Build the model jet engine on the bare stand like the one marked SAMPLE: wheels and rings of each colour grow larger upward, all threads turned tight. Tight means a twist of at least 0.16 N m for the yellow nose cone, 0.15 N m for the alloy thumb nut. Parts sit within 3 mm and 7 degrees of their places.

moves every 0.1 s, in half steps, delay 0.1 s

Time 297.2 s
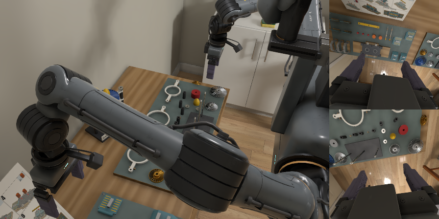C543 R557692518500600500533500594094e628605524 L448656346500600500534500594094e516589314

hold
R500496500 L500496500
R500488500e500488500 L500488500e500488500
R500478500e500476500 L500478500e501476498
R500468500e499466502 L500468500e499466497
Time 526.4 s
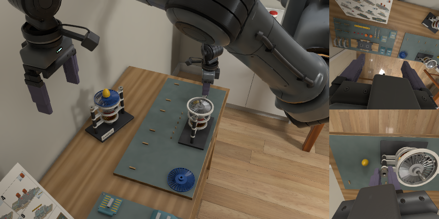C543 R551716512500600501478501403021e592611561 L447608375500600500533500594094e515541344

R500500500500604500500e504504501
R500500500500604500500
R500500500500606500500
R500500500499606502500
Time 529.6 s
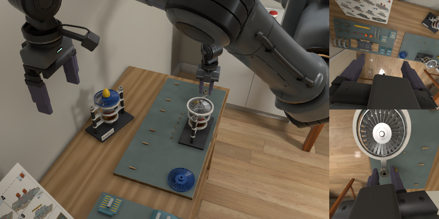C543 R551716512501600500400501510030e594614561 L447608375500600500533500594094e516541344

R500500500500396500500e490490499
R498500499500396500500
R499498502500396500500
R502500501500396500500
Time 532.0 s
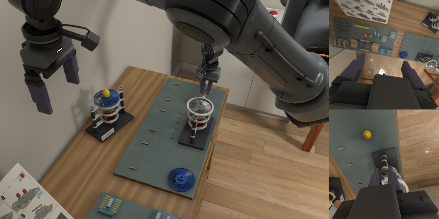C543 R551716512500600501589501454021e590607561 L447608375500600500533500594094e515541344

R498500499499604502500
R498500499500604500500
R500500500500604500500e502504501
R500500500499604502500
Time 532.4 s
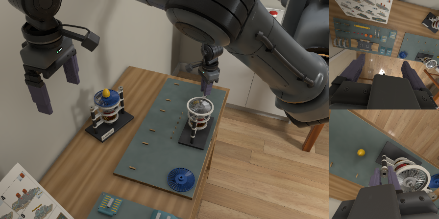C543 R551716512500600501527501404021e591610561 L447608375500600500533500594094e515541344

R500500500500604500500
R500500500500604500500
R500500500500604500500
R500500500500604500500e502502501
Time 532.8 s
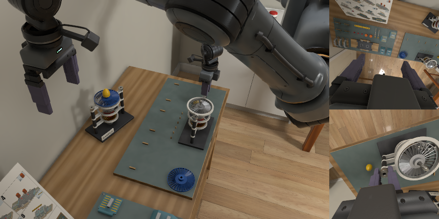C543 R551717512501600500450501414021e592612561 L447608375500600500533500594094e515541344

R500500500500604500500
R500500500500604500500
R500500500500606500500
R500500500500606500500
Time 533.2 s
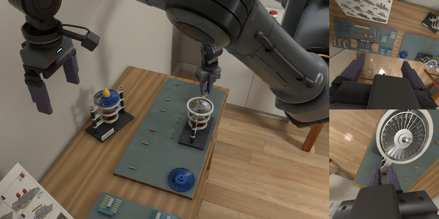C543 R551717512501600500403501477021e593613561 L447608375500600500533500594094e515541344

R500500500500604500500e504502501
R500500500500604500500
R500500500500604500500
R500500500500604500500
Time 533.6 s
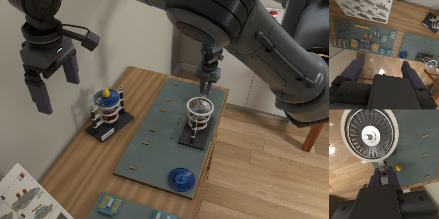C543 R551717512500600500416500555021e595615561 L447608375500600500533500594094e515541344

R500500500500604500500
R500500500498604499500e503502499
R500500500498604499510
R500500500500604500500
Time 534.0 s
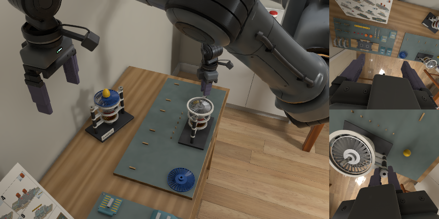C543 R551717512500600500481500598021e596616561 L447608375500600500533500594094e515541344

R500500500500598500500
R500500500498560499500
hold
R500500500500502500500
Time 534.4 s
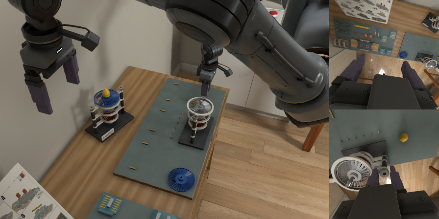C543 R551717512500600499537501593031e597618561 L447608375500600500533500594094e515541344

hold
hold
hold
R500500500500456500500
R500500500500410500500e495490503
